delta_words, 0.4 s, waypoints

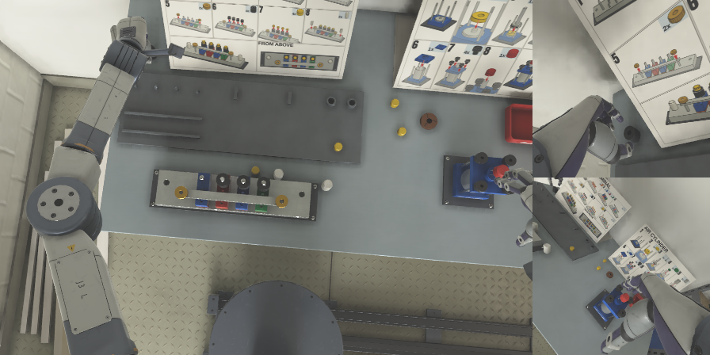R 467 845 72, 0 100 0, -22 0 98, 96, tips 15 -12 123, 21 106 124, 4 106 125, -13 107 122, -28 104 102. L -268 1027 472, -1 100 8, 17 8 -98, 25, tips 15 -19 124, 15 -75 126, 6 -44 74, -10 -40 66, -21 -39 60. Camera 1078, 1 99 16, 100 -1 0

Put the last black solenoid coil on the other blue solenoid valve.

R right 0t500500500i500500500m500500500r500500500l500500500 L down 16 away 1 tipaway 0t500500500i500500500m500500500l500500500
